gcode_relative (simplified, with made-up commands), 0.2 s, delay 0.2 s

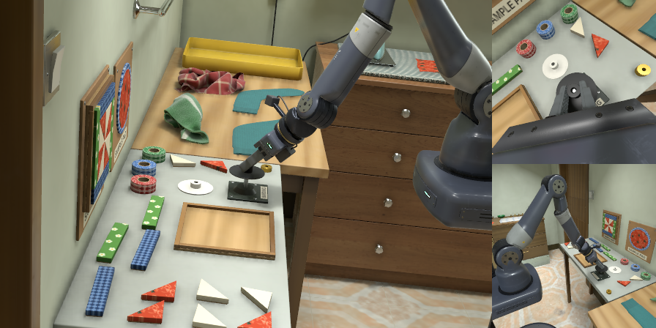R 570 -33 75, 57 -32 -75, -49 -87 0, 24. Base. Camera 728 1629 736, -9 -93 -37, -99 5 11

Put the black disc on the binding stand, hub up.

G91 G1 X0.2 Y0.0 Z-12.2 A0.0 B0.0 C0.0 S0.8
